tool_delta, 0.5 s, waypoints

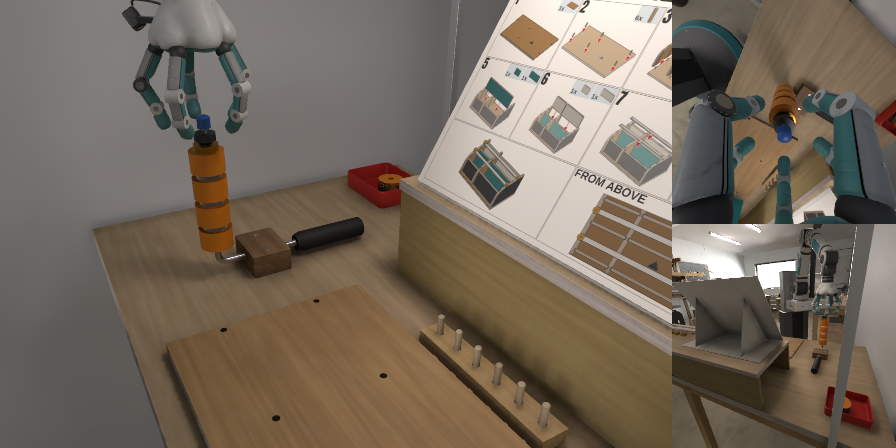R -177 213 729, 0 100 0, 99 0 12, 80, tips 0 -48 147, 46 -15 146, 28 39 146, -28 39 146, -45 -15 146. Base. Camera 455, 0 45 89, 100 0 0

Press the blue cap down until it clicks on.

R500500519500500500505t500498500i501500500m501502500r499502500l498500500 B500500500
